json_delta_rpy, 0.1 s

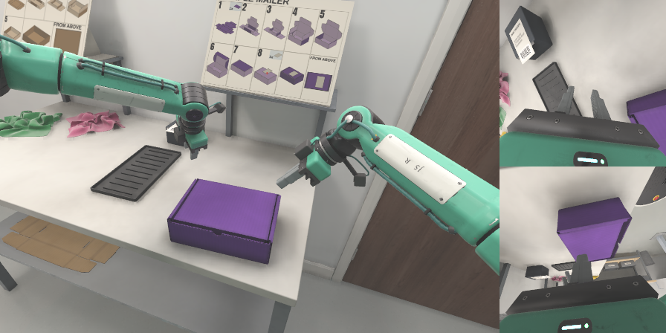R 660 -141 164, -5 62 -78, -100 -9 -1, 0. L 762 164 122, 36 29 -89, -53 -72 -45, 34. Base. Camera 172 -194 521, 80 23 -55, 31 -95 7

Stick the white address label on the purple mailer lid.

{"right": {"position": {"x": 1.0, "y": 0.7, "z": 0.1}, "rotation": {"roll": -0.5, "pitch": -0.1, "yaw": 0.2}}, "left": {"position": {"x": 14.0, "y": 21.2, "z": -1.8}, "rotation": {"roll": 2.8, "pitch": -3.6, "yaw": -5.8}}}
